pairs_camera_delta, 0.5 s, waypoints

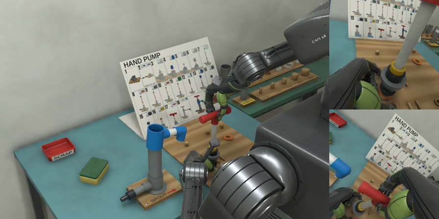R 157 14 1255, -2 86 51, -56 -43 71, 15, tips 16 29 124, 24 59 126, 6 60 125, -10 43 56, -22 42 51. L 151 185 1355, 61 31 73, 59 43 -68, 40, tips 15 -9 124, 15 -84 125, 6 -43 74, -10 -40 66, -21 -39 60. Base. Camera 902, 0 -85 -53

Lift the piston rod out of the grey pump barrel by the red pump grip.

R: position x=+1 y=+2 z=+2 rotation rx=+0.0 ry=+0.2 rz=-0.2 grip=-15 thumb thumb_x=+5 thumb_y=+30 thumb_z=-12 index index_x=-4 index_y=-19 index_z=-8 middle middle_x=-1 middle_y=-10 middle_z=-5 ring ring_x=+0 ring_y=+0 ring_z=+0 little little_x=+1 little_y=+0 little_z=+1 | L: position x=+0 y=+0 z=+1 grip=-22 thumb thumb_x=+0 thumb_y=-15 thumb_z=+0 index index_x=+0 index_y=+18 index_z=+0 middle middle_x=+0 middle_y=+0 middle_z=+0 ring ring_x=+0 ring_y=+0 ring_z=-1 little little_x=+0 little_y=+0 little_z=+0 | base forward=+0 left=+0 turn_left=+0.0
